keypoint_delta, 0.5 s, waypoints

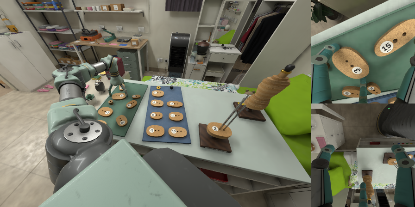R 570 112 -10, 0 100 0, -73 0 68, 142, tips 0 -82 147, 71 41 147, -71 41 147. L -279 518 637, 0 100 -2, 6 2 100, 142, tips 0 112 126, 61 -35 147, -61 -35 147. Base. Head 43 45. Camera 543, 0 71 70, 100 0 0

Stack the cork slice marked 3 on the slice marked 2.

R500500500500500500500500500 L500500500500500492501500508i491504500m516507499
